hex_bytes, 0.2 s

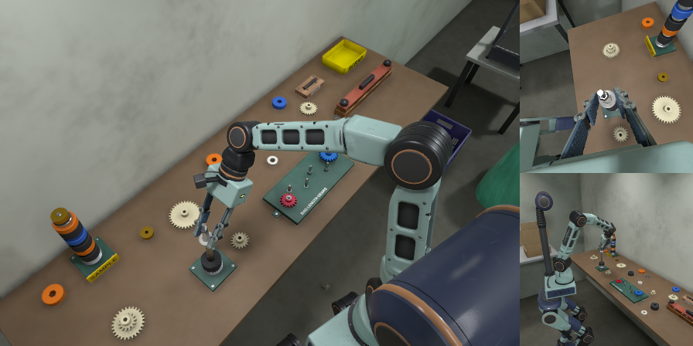R -125 864 449, -37 84 -41, -74 0 67, 36. Base. Camera 1071, 1 80 59, 100 -1 0

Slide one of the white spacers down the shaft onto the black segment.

6E78009BB800800800D03800800800
